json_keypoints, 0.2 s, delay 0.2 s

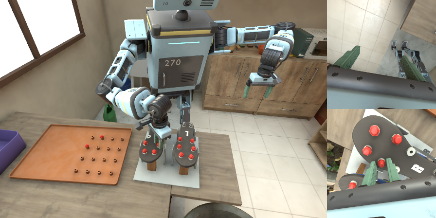R 517 -212 154, -1 -1 -100, -93 -37 2, 25. L 377 330 248, 0 1 -100, -20 -98 0, 100. Base. Camera 1040 -307 768, -77 17 -62, 20 98 1
{"right": {"points": [518.9, -210.0, 274.4, 538.2, -203.4, 154.0, 496.1, -220.1, 154.9]}, "left": {"points": [377.7, 329.7, 368.5, 365.1, 271.5, 248.2, 389.4, 389.2, 248.7]}, "base": [0.0, 0.0, 0.000]}

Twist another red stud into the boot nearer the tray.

{"right": {"points": [516.0, -213.5, 287.3, 535.0, -206.9, 166.9, 493.5, -223.7, 167.8]}, "left": {"points": [377.7, 329.7, 368.3, 365.0, 271.5, 248.1, 389.4, 389.2, 248.6]}, "base": [0.0, -0.2, 0.000]}
